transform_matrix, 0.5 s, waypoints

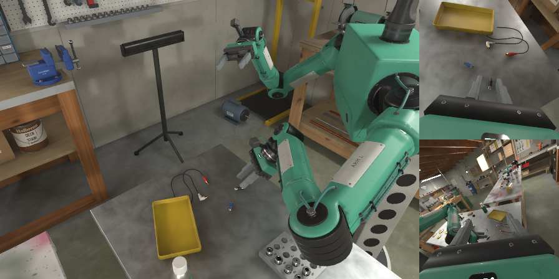R 531 -53 333, 33 93 -19, 89 -37 -27, 79. L 465 219 52, 61 16 -78, 25 -97 -1, 32. Camera 488 916 750, 10 -79 -61, -99 -11 -1
right matrix: 0.315 0.891 0.328 0.531 0.078 -0.368 0.926 -0.053 0.946 -0.266 -0.186 0.333; gripper: 0.079
left matrix: 0.751 0.254 0.610 0.465 0.194 -0.967 0.165 0.219 0.631 -0.006 -0.775 0.052; gripper: 0.032

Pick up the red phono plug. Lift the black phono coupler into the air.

right matrix: 0.158 0.986 0.062 0.554 0.324 -0.111 0.940 0.018 0.933 -0.129 -0.336 0.256; gripper: 0.059
left matrix: 0.751 0.253 0.610 0.465 0.194 -0.967 0.164 0.219 0.631 -0.005 -0.775 0.052
